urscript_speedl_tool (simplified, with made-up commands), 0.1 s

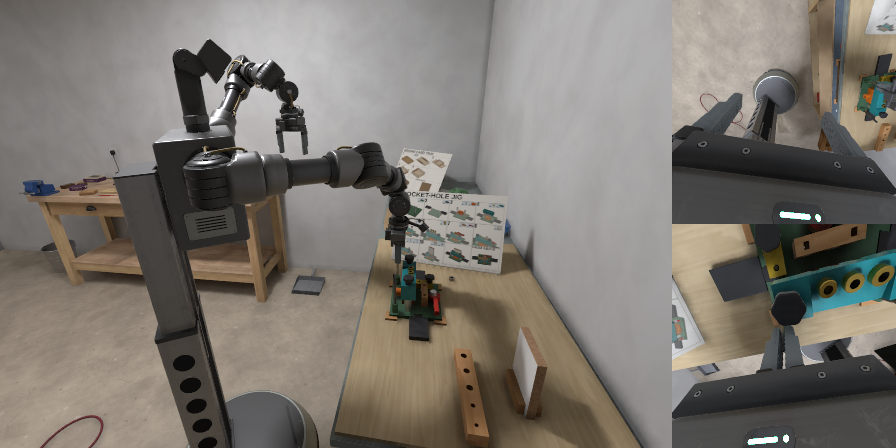R 189 563 1039, -1 100 0, -22 0 -98, 5. L -175 202 1280, 1 100 0, 81 0 -59, 110. Base. Camera 691, -2 37 93, 100 5 0

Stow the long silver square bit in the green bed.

right: speedl(in_tool([0.003, -0.004, 0.005, 0.02, 0.02, 0.00]), a=5)
right: rq_move(208)
left: speedl(in_tool([0.000, 0.000, 0.000, 0.00, 0.00, 0.00]), a=5)
left: rq_move(0)
set_base([0.000, 0.000, 0.00])
